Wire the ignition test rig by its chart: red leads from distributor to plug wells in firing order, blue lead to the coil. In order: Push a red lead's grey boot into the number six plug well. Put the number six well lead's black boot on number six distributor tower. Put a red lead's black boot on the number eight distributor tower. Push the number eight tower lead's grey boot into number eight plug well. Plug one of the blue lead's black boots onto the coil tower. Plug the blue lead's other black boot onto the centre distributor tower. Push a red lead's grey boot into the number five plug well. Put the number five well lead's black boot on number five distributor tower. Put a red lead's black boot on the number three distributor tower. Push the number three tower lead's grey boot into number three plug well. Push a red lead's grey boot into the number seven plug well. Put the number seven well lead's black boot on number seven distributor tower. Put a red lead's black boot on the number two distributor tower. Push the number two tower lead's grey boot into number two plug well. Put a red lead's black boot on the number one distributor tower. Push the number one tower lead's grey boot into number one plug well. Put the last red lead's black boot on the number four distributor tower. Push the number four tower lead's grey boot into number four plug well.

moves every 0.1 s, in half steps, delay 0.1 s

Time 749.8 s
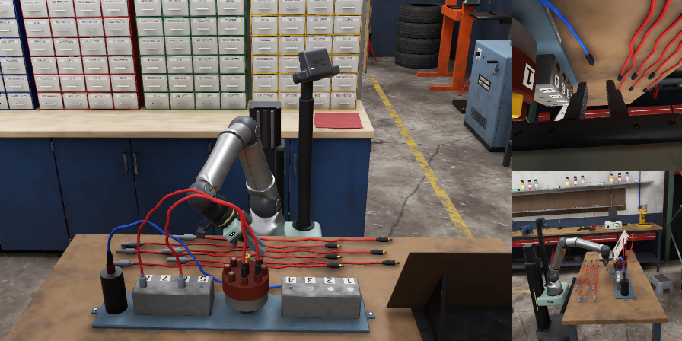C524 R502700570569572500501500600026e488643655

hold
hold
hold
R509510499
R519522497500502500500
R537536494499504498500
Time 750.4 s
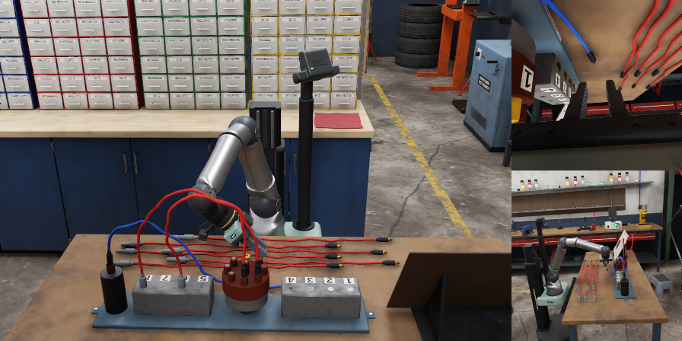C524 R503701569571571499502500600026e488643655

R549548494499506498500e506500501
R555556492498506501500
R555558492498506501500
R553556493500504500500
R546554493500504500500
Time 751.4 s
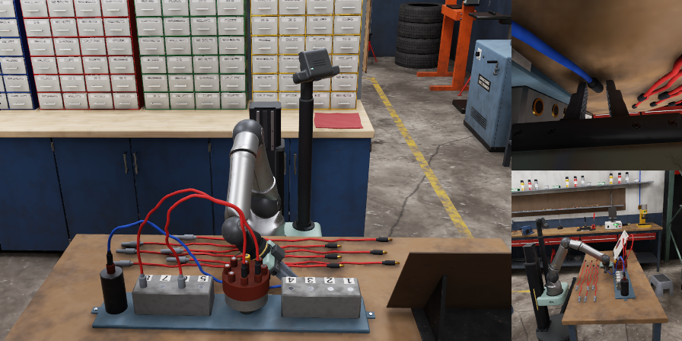C524 R524726566571570494508500600026e491645651

hold
R500506500500500500475
hold
hold
hold
hold
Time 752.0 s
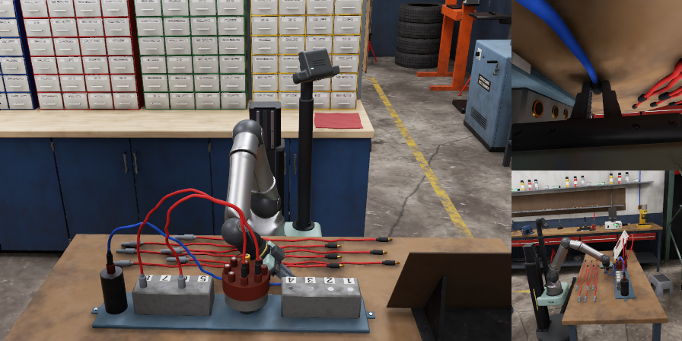C524 R524726566571570494508501600014e491645651

hold
hold
hold
hold
hold
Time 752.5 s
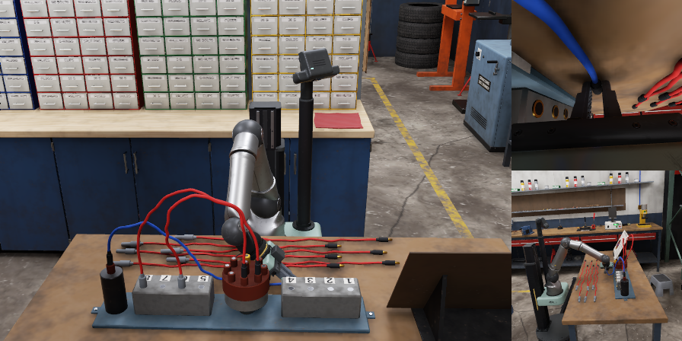C524 R524726566571570494508501600014e491645651

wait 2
R500498500
R500486500
R498468501499498503500
R494454502497494507500
R489444505495486513500
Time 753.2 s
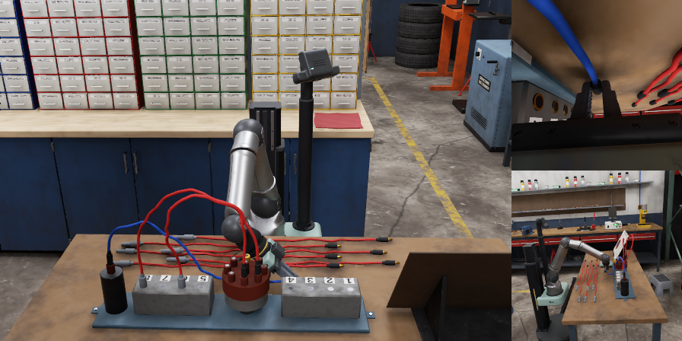C524 R524723566570571494508501600014e492644652

R484442508491478523500
R475446512489468534500
R467450515485460542500
R462452516484456547500
R461450517484456547500
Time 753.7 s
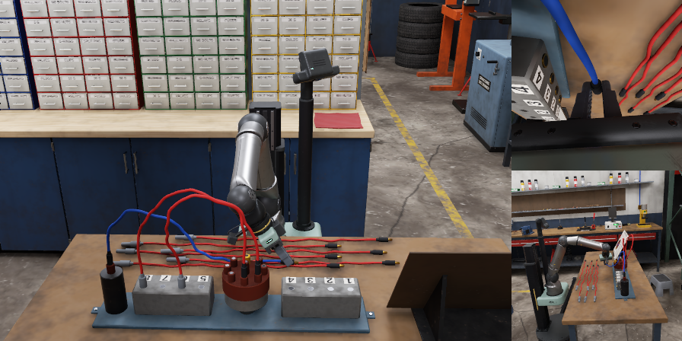C524 R518708569551586501482509598014e496641657

R461450514484454547500
R462448511482454548500
R461450503478456546500
R459452494473456542500
R461456478467454537500
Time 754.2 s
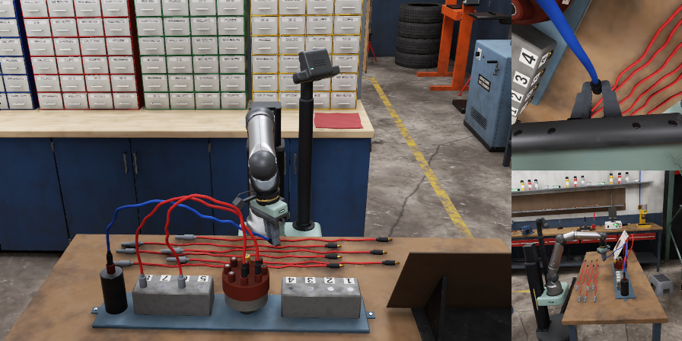C524 R507694572508600497439507579014e501638665

R464458469462454530500
R463460460456454525500
R464458454454454521500
R466458450454454521500
R468460449456456520500
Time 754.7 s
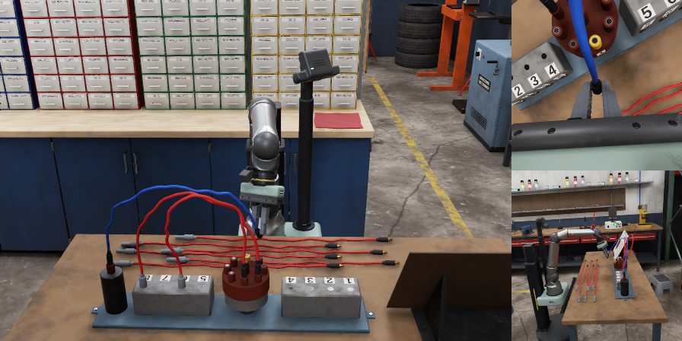C524 R497682563490591460410509542014e503634677

R474466450459460518500
R479478447466468514500
R484494444477478508500
R488508443486488505500
R493516447
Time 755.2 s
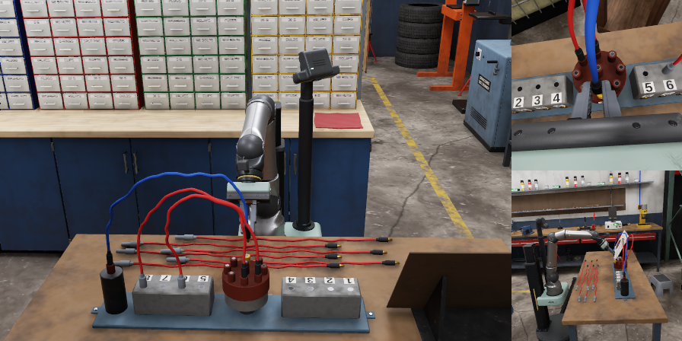C524 R491675549497571430400502507014e502634680

R497518453497498499500
R498516465
R498510479
R498504489
hold
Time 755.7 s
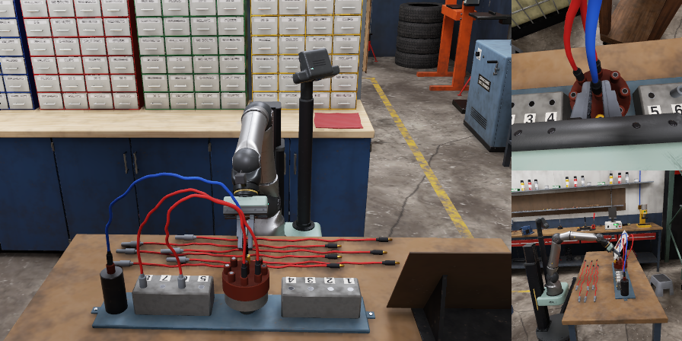C524 R490679538498569428400502505014e499636670

R500500500
hold
hold
R501504502498500504500
R501508502496500505500
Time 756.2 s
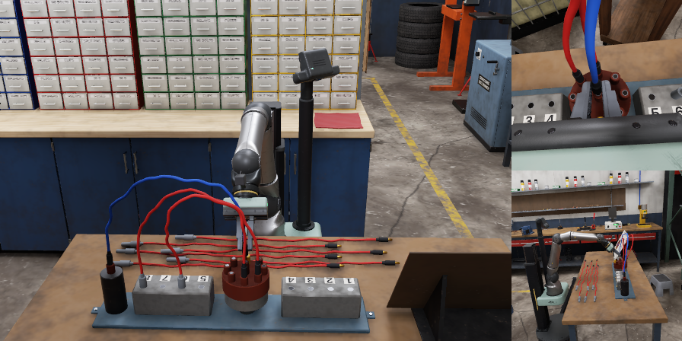C524 R489679537498569428400502505014e499636670

R501516502498500504500
R500522500
R502524499
R501528502
R501528502
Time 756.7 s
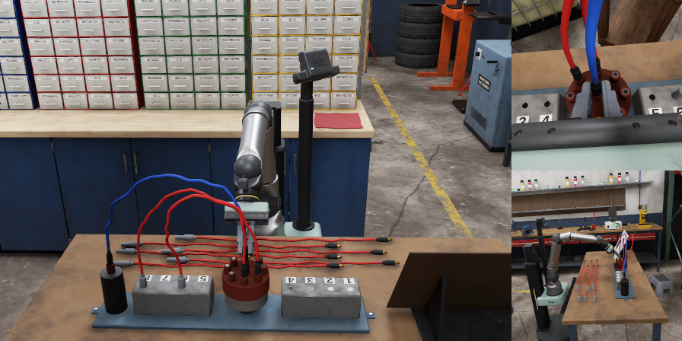C524 R490683537496567426400499505014e500636671

R501530502504500499500
R500530500
hold
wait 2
R503516501
R503508501
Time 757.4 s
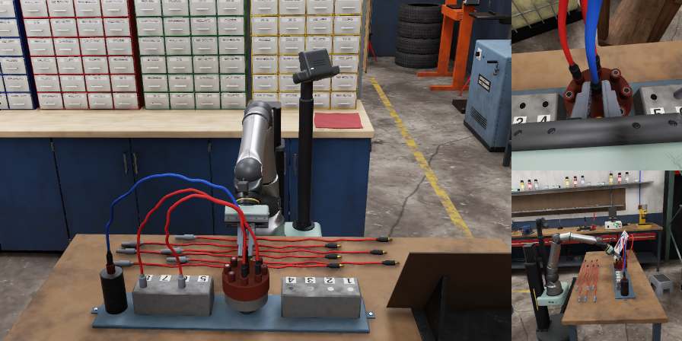C524 R490684537496566425400499505014e500636671

R503502501
R503496501
hold
hold
hold
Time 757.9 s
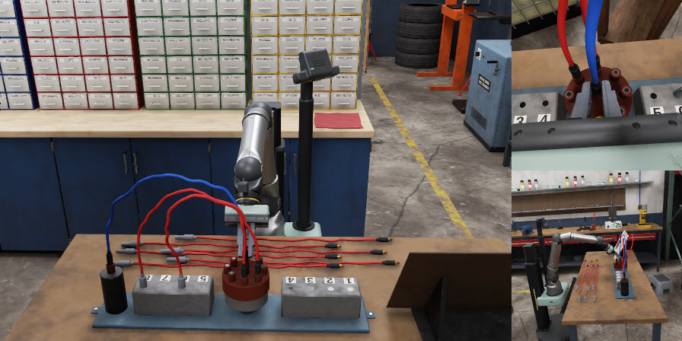C524 R490684537496568427400499505014e500636670

hold
R500500500500500500500
hold
hold
hold
R500500500500500500510
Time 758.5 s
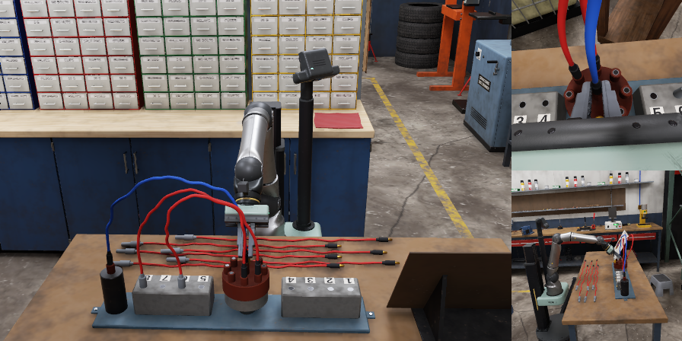C524 R490684537495568427400499505014e500636670

R500500500500500500507
hold
hold
R501496504
R503488512
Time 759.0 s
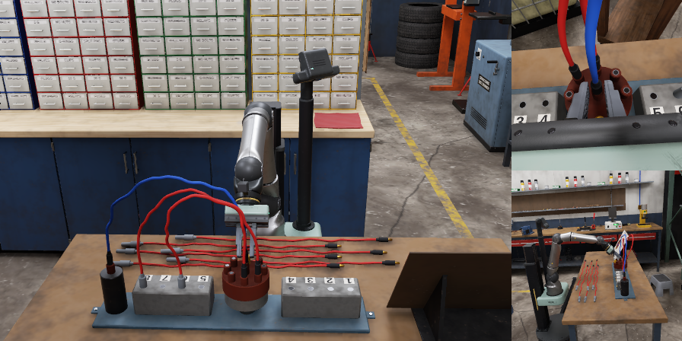C524 R490684537495568427400499505021e500636670

R503478522
R499470537502498499500
R491466552507492500504
R481470568517484503500
R465480580528476505500
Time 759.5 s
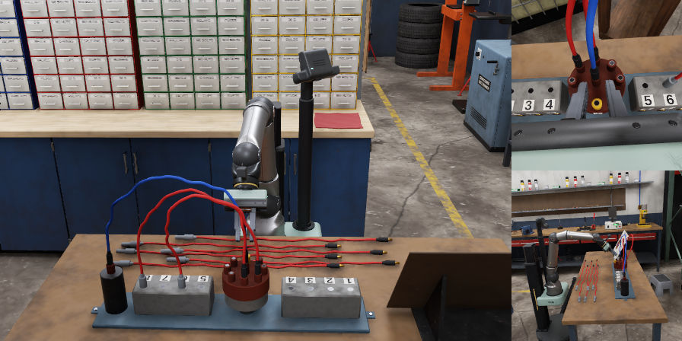C524 R489677547498571429400498501025e501634678

R450490590538464506500
R440506589544458509500
R430520581547454512500
R421534568548454518500
R411550551547454524500
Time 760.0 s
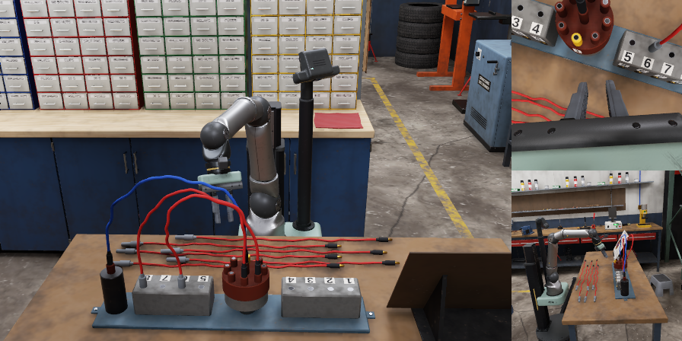C524 R473678570511592461407496464025e498634679

R408560538545454527500
R402568530542454530500
R401568526540454531500
R401566526538454535500
R403560527534454540500
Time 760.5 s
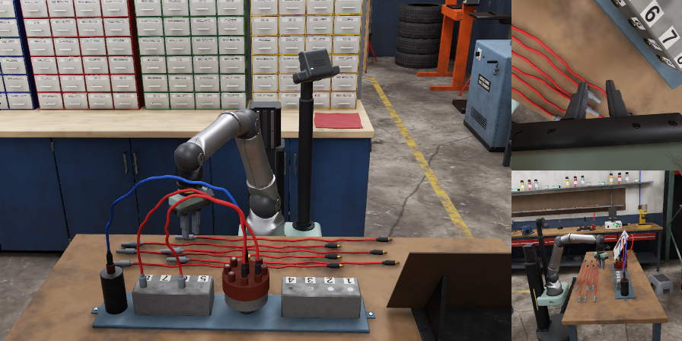C524 R448694579493600501433496426025e488640664

R404550533528454544500
R404544536524454546500
R408536538521452549500
R411534536517454546500
R421528534514460542500
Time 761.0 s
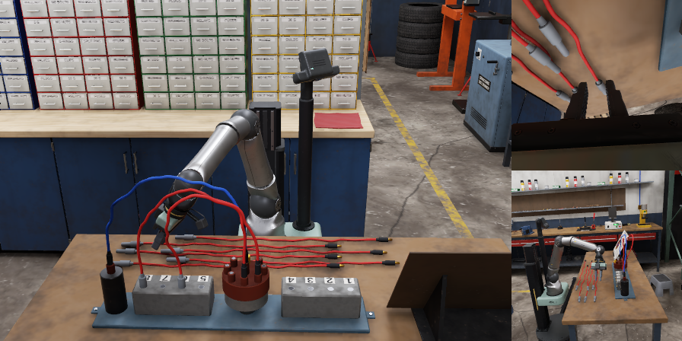C524 R422707589450586511472496404025e488640663

R438524525512466535500
R458516516508476526500
R477510508503484515500
R491504504502492506500
hold
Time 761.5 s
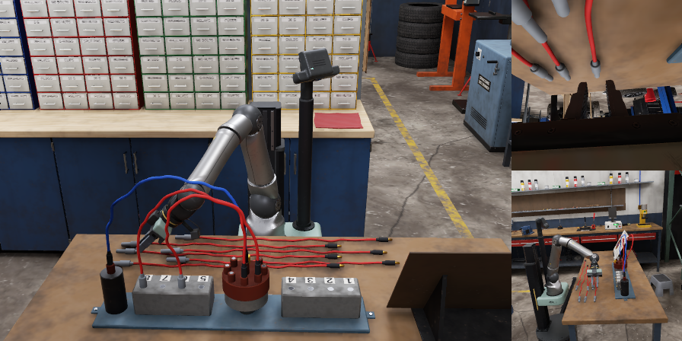C524 R410711594430571502496499400025e490638668

hold
hold
R490508500
R481516501
R468526502499502503500
R460534501
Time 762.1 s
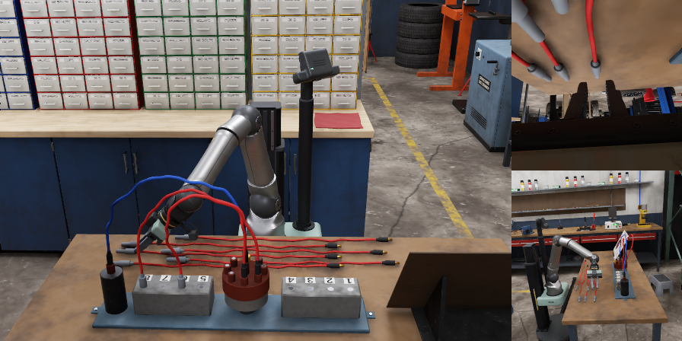C524 R408713594430571503496500400025e489638667

R457544500
R461542503
R472538502500500500500
R484530501
R493520500
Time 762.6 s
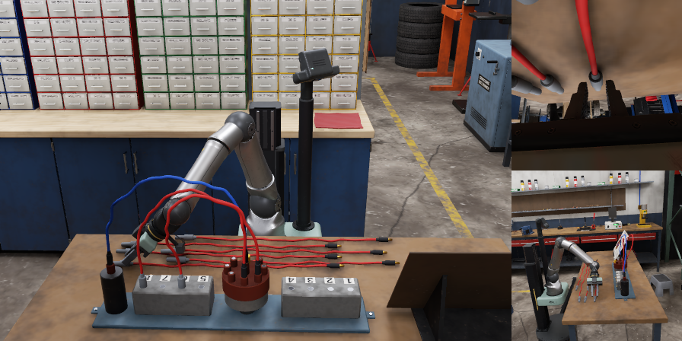C524 R397724595429570503495500400025e484642661

R498512501
hold
hold
hold
R502504499500500500476
hold
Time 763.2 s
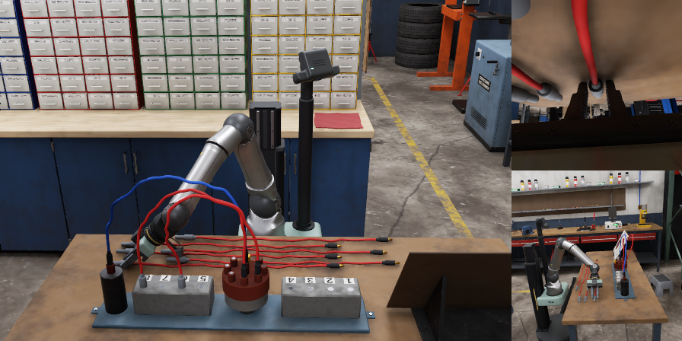C524 R396726595429570503495500400025e483643660

hold
hold
hold
hold
R500494500
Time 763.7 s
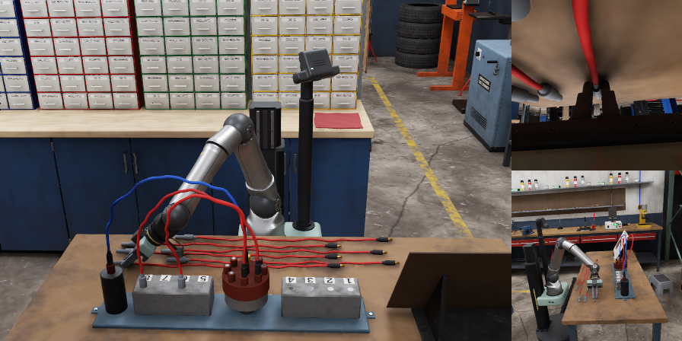C524 R396726595428570503495500400012e483643659

R503484501501500497500
R504468499498502497500
R508456497497506495500
R520450491494514487500
R535452484490522478500
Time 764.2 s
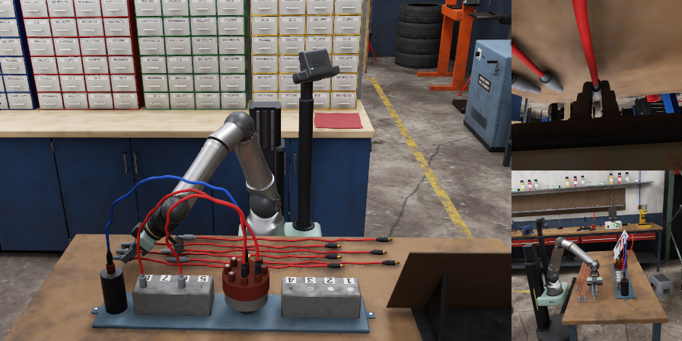C524 R397720595430572504493499400012e484641662

R550458478486532468500
R565466471482540459500
R573470465480544456500
R575468464479546454500
R576468463477546455500
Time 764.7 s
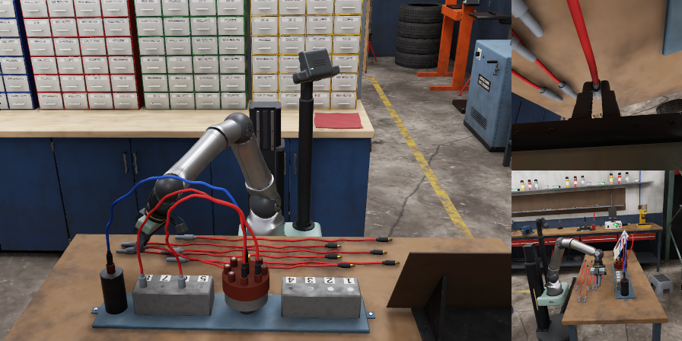C524 R412709588458590509461491408012e482643660

R575468461477546455500
R575470457472546459500
R574472452467546462500
R572472449460546469500
R567474445457546476500
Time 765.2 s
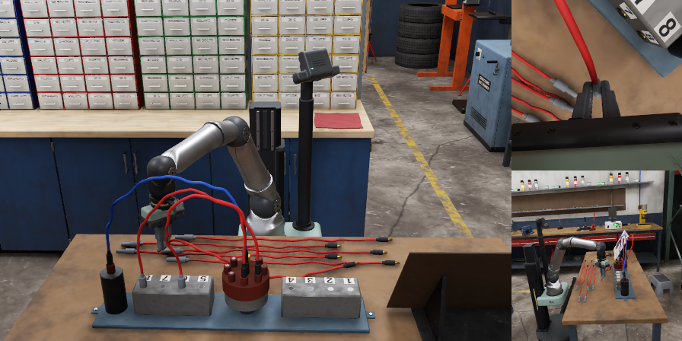C524 R433700577498600494424495436012e480644658

R567476445453546481500
R566476444452548482500
R564474445452548482500
R561476444453546484500
R550482445458540488500
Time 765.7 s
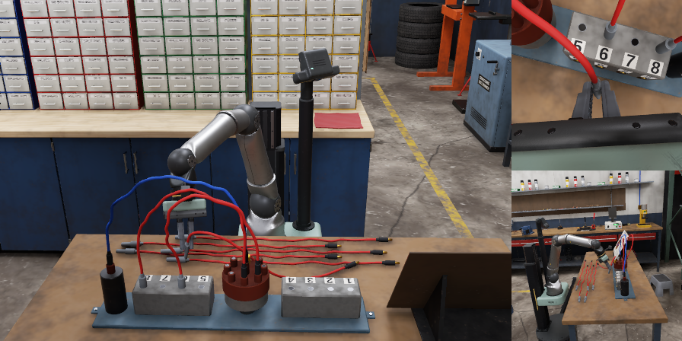C524 R451693561505588452403493477012e489637670

R540490444466532489500
R526502442477522491500
R513510441485514496500
R503518445
R500518454
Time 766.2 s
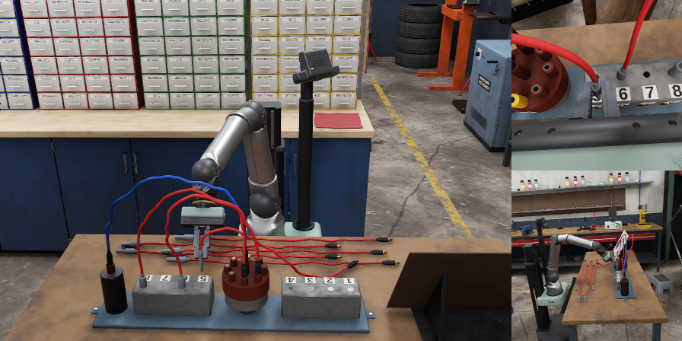C524 R461692545496572430400499505012e493637671

R499516467
R498510479
R499504491
R501500497
hold
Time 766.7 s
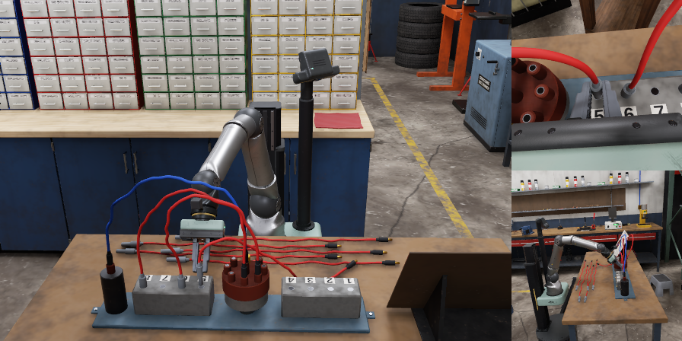C524 R461695537496571430400499506015e491639664

R500500500
hold
hold
R500502500499500498500
R499504498498500497500
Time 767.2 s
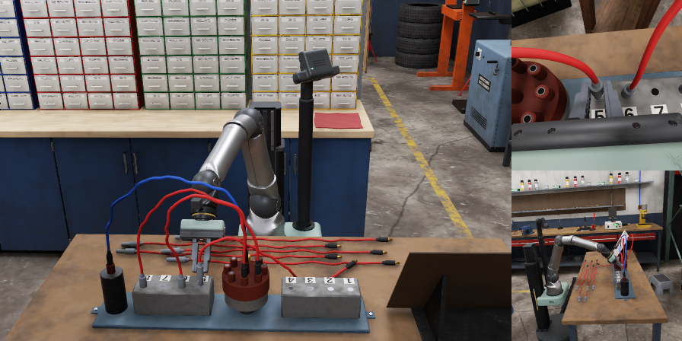C524 R461695537496571430400499505017e491639664

R501506497
R502508499
R500516500
R498524501
R500528500
